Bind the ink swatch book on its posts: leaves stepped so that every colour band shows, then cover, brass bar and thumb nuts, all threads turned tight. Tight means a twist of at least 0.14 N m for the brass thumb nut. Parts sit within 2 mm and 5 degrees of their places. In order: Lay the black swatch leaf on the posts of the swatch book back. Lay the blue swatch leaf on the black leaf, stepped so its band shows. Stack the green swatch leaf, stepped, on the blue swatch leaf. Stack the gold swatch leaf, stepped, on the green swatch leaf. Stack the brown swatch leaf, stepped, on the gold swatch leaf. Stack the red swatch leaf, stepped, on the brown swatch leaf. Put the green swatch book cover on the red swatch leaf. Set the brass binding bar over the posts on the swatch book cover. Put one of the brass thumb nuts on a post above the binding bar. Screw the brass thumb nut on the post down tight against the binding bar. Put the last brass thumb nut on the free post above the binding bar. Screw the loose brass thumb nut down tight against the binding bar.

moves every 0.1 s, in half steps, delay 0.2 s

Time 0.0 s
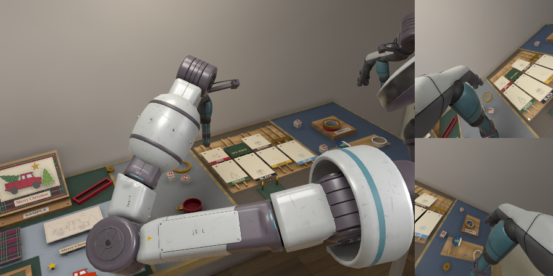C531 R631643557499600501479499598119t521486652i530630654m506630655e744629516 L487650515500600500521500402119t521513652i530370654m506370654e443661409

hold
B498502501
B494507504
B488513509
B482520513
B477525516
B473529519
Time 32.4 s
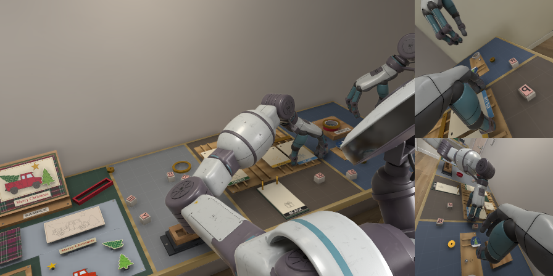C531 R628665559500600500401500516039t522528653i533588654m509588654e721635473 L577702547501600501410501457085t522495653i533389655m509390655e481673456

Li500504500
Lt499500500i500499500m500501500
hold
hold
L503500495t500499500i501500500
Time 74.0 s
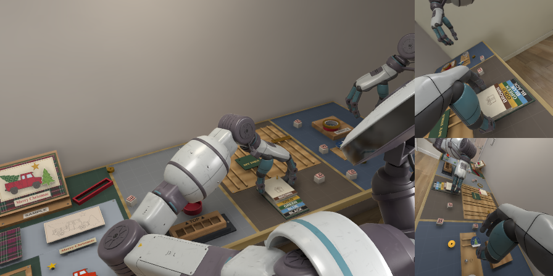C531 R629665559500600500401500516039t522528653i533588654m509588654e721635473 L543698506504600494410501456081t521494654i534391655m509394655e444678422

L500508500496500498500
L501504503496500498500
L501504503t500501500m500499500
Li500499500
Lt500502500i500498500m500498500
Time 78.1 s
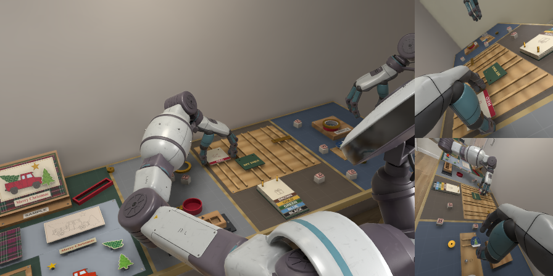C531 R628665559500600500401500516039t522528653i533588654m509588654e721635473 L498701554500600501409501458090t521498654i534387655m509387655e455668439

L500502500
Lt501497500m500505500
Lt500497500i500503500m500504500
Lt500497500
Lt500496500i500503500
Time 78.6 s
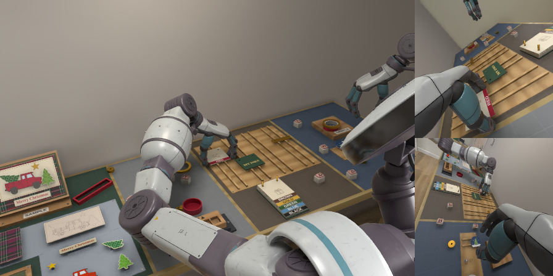C531 R629665559500600500401500516039t522528653i533588654m509588654e721635473 L498702554501600501409501458083t521495654i534390655m509392655e455669439

Lt500501500i500503500m499500500
Lt500501500i500498500m500501500
L500500500
Lt500499500i500498500
hold
hold
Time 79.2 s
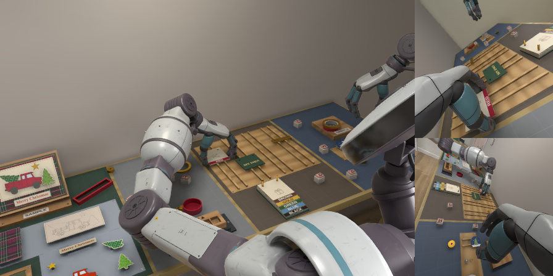C531 R629665559500600500401500516039t522528653i533588654m509588654e721635473 L498702554501600501409501458081t521494653i534391655m509393655e455669439

L500498500
L500496500t500501500
Li500503500
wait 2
Lt500499500i500498500
Lm500501500
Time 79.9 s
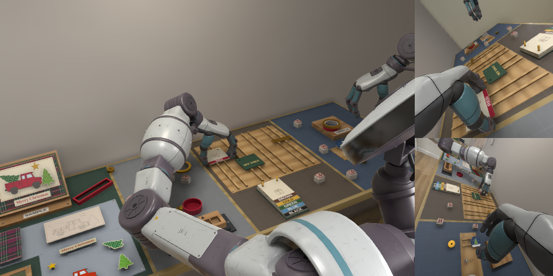C531 R629665559500600500401500516039t522528653i533588654m509588654e721635473 L498702554501600501409501458081t521495653i534393655m509394655e455669439

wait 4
L498492499
L498484499
L500470500
L503458497
L513446486e486476496
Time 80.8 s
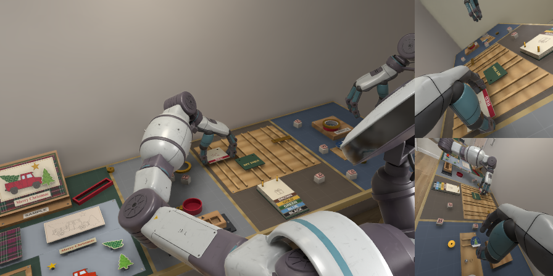C531 R628665559500600500401500516039t522528653i533588654m509588654e721635473 L498700554501600501409501458081t521494653i534391655m509394655e455668439

L526448468
L544464448
L560484433
L564496424498498499500
L566500423e473516463
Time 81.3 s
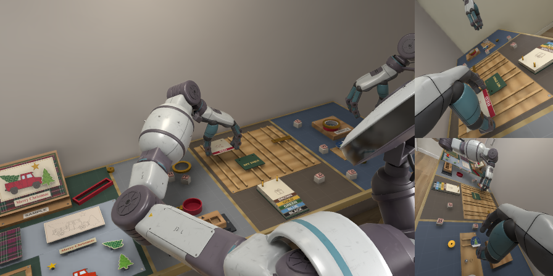C531 R629665559500600500401499516039t522528653i533588654m509588654e721635473 L504688547500600502409501458081t521494653i534391655m509394655e451665436

L566502423e476512467
L566502423498500499500
L566504423
L566502423
L566502423
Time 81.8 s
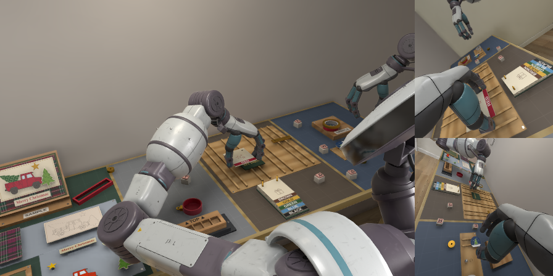C531 R628665559500600500401499516039t522528653i533588654m509588654e721635473 L522688527500600502410500456081t521494653i534391655m509394655e444669427

L566502425498498499500e491508485
L559502430e494504489
L552504440e497506492
L539512454
L527518470
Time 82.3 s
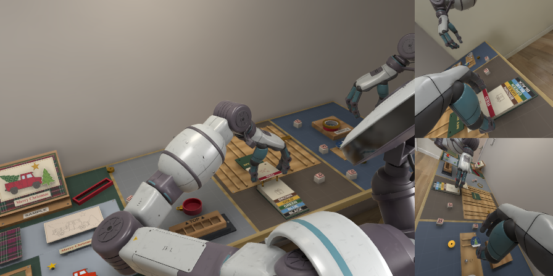C531 R629665559500600500401499516039t522528653i533588654m509588654e721635473 L539688507499600501411500455081t521494653i534391655m509394655e442672422

L513518486498500499500
L504514495
L500508500
L500504500
hold
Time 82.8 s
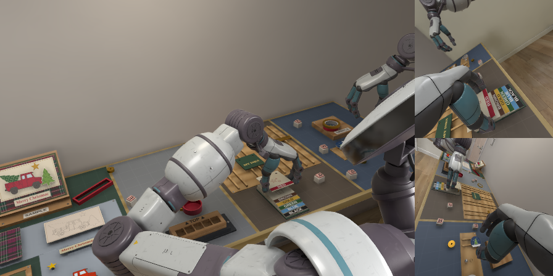C531 R628665559500600500401500516039t522528653i533588654m509588654e721635473 L545692500500600500411500455081t521494653i534391655m509394655e442675421

hold
hold
L502502501502500501500
L504506500505500503500
L506508501507502503500
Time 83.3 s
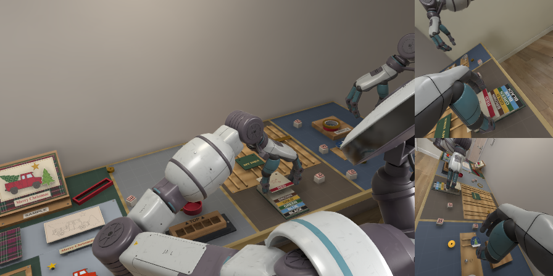C531 R629665559500600500401500516039t522528653i533588654m509588654e721635473 L546692500500600500411500455081t521494653i534391655m509394655e442675421

L504508500505502503500
L503510499504500502500
L502512501
L500508500
L498506499
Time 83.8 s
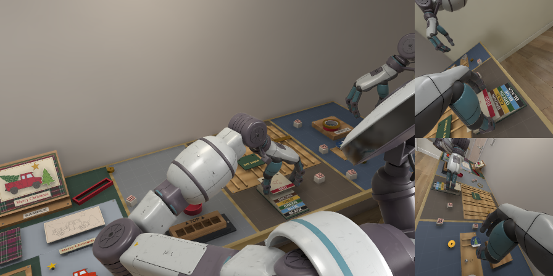C531 R629665559500600500401500516039t522528653i533588654m509588654e721635473 L547694500498600505410500456081t521494653i534391655m509394655e442676420

L498504499
L501504498
L502506501
L502508501
hold
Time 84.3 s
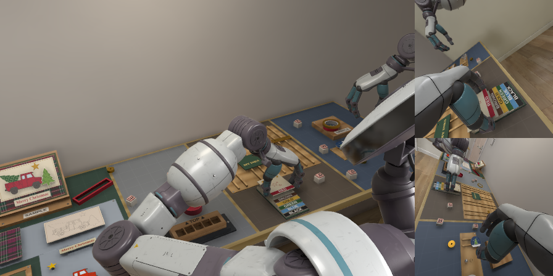C531 R628665559500600500401500516039t522528653i533588654m509588654e721635473 L546696500498600505410500456081t521494653i534391655m509394655e442677420

hold
hold
L499506502498500499500
L499514502495500497500
L499516502493500497500
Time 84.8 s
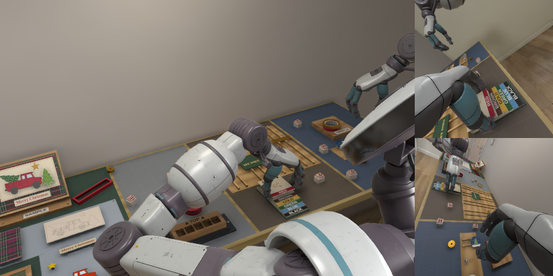C531 R629665559500600500401500516039t522528653i533588654m509588654e721635473 L547697500498600505410500456081t521494653i534391655m509394655e442677420

L499510502495500497500
L500506500
L501504498498500499500t500501500m500499500
Li500499500
Lt500502500i500498500m500498500
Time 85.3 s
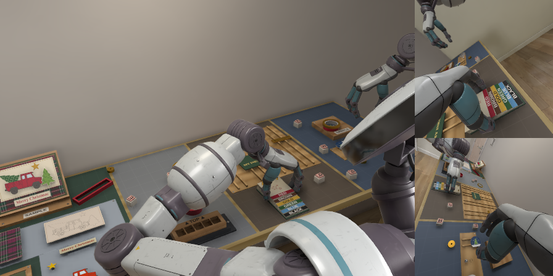C531 R628665559500600500401500516039t522528653i533588654m509588654e721635473 L547700500500600501410500456081t521494653i534391655m509394655e443679419

Lt500502500i500498500m500498500
Lt500503500i500497500m500493500
L500498500t500501500
L500490500t500501500i500498500
L499480502
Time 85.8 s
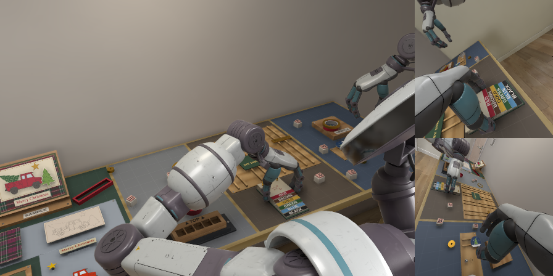C531 R629665559500600500401500516039t522528653i533588654m509588654e721635473 L547700500500600500410500456086t521497653i534389655m509391655e443679419

L497464505
L493454515
L483458543
L472472571e513474530
L463486589e517476534
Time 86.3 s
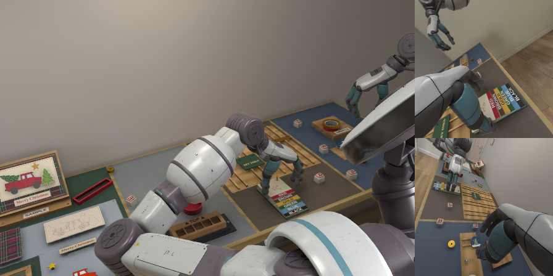C531 R628665559500600500401500516039t522528653i533588654m509588654e721635473 L546693501500600500410500456090t521498653i534387655m509386655e443676422

L459496598e524484538
L458500602e528486539
L460500601e532484541
L464502593e533484539
L466508583e532488537
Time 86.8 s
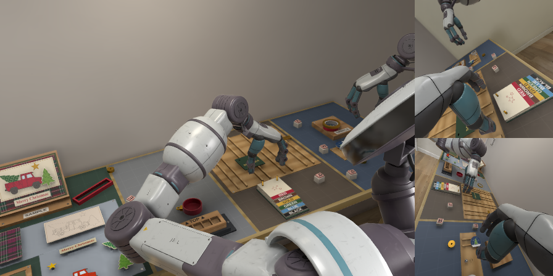C531 R628665559500600501401500516039t522528653i533588654m509588654e721635473 L536689524500600499410500456090t521498653i534387655m509386655e448671431

L475524559e524500524
L486536535e514510509
L493532515502498501500
L498520504
L500510500
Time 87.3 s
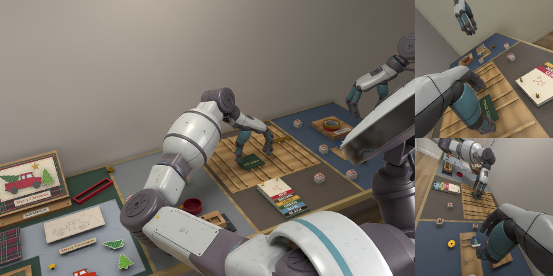C531 R629665560500600500401500516039t522528653i533588654m509588654e721635473 L529694543500600499410500456090t521498653i534387655m509386655e456669439

hold
L500502500
hold
hold
hold
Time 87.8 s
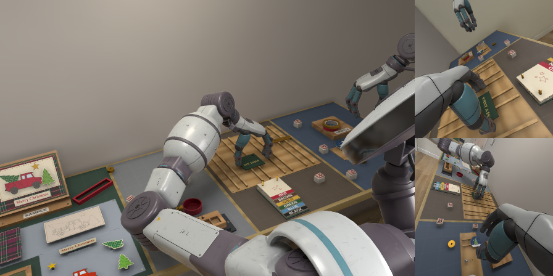C531 R629665559500600500401500516039t522528653i533588654m509588654e721635473 L528696544500600500411500455090t521498653i534387655m509386655e456671439

L502504496
L503512495
L502522496
L500526500501502498500
L499522502
L499512502t500499500m500502500
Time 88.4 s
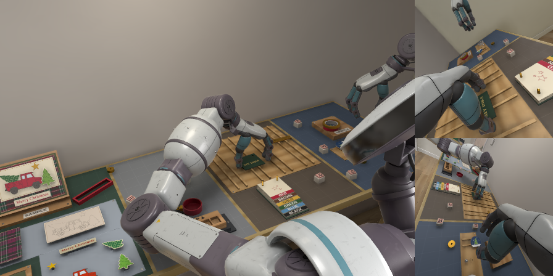C531 R629665559500600500401500516039t522528653i533588654m509588654e721635473 L529699543500600500411500455090t521498653i534387655m509386655e456672438

L499506502t500496500i500503500m500505500
Lt500492500i500506500m500508500
Lt500490500i500509500m500505500
Lt500496500i500503500m500505500
Lt500501500i500498500m500501500
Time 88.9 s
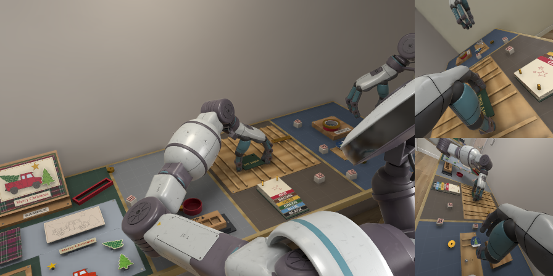C531 R629665559500600501401500516039t522528653i533588654m509588654e721635473 L528702543501600500410501456084t521495653i534390655m509390655e456674437

hold
L500502500t501500500
L500496500
L500486500t500499500
L500468500
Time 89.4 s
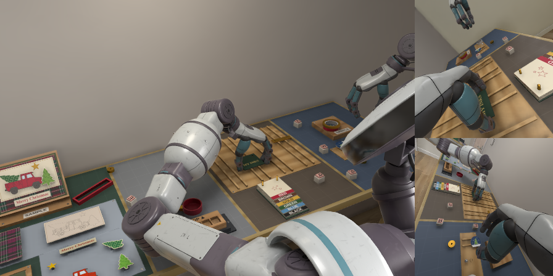C531 R629665559500600500401500516039t522528653i533588654m509588654e721635473 L529702543501600500410501456081t521493653i534391655m509393655e456674438

L503454495
L509444476e486474498
L516446455e475476486
L526464428
L536486407
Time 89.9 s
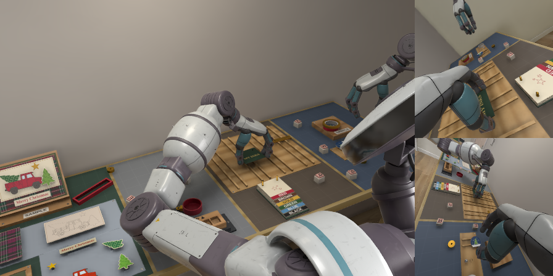C531 R629665560500600500401500516039t522528653i533588654m509588654e721635473 L529693541501600500410501456081t521493653i534391655m509393655e455670438

L539500397497500501500
L539502397
L535502406e473508463
L531504419e477504469
L522510438
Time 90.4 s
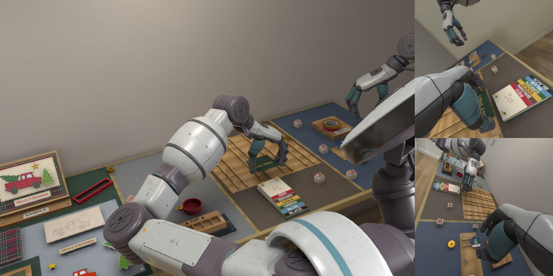C531 R628665559500600500401499516039t522528653i533588654m509588654e721635473 L539688517500600501410500456081t521493653i534391655m509393655e446672428

L516516455
L508518477
L503516493
L502510501498500499500
hold
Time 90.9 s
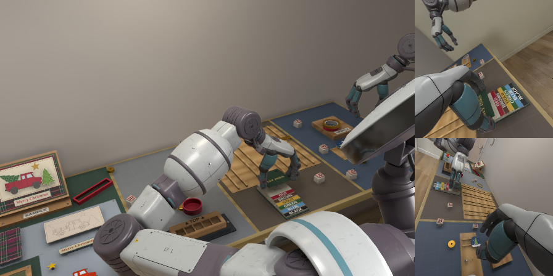C531 R629665559500600500401500516039t522528653i533588654m509588654e721635473 L544691502500600500410500456081t521493653i534391655m509393655e442674422

hold
hold
L500504500
L502508501
L503508499
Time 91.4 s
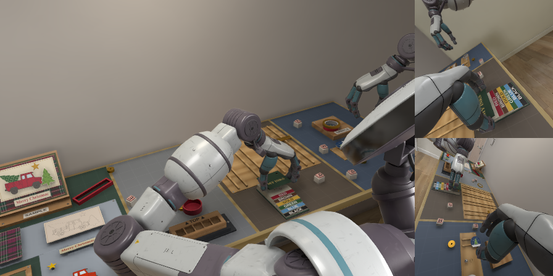C531 R629665559500600500401500516039t522528653i533588654m509588654e721635473 L544692502500600499410500456081t521493653i534391655m509393655e442675422

L503508499
L502510501502500501500
L502510501
L500508500
L498506499
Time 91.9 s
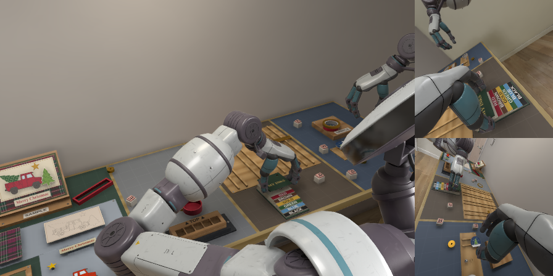C531 R629665559500600500401500516039t522528653i533588654m509588654e721635473 L545694502500600500410500456081t521493653i534391655m509393655e443676422

L498506499
hold
L501506498
L500506500
L500506500
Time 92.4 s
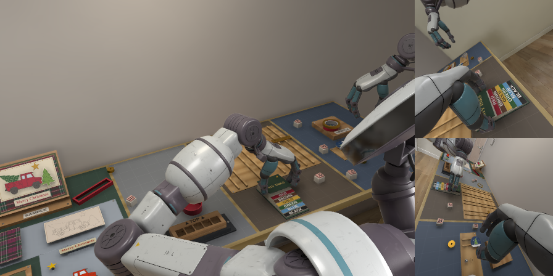C531 R628665559500600500401500516039t522528653i533588654m509588654e721635473 L545696502500600500410500456081t521493653i534391655m509393655e443677421

hold
hold
hold
L499502502498500499500
L499506502495500497500
